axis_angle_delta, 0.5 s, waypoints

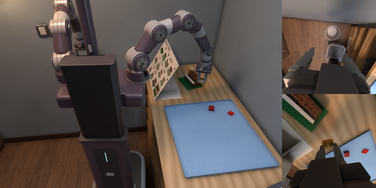R 253 -596 126, 0 0 -100, -30 -95 0, 30. L 477 225 197, 0 0 -100, 0 -100 0, 94. Base. Camera -848 -235 886, 79 3 -62, 1 -100 -4

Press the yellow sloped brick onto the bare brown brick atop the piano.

right position: 7.2 -1.0 0.5; rotation: 0.01 -0.02 1.00 25.4; gripper: 2.1
left position: 0.0 0.0 0.0
base: 0.0 0.0 0.0
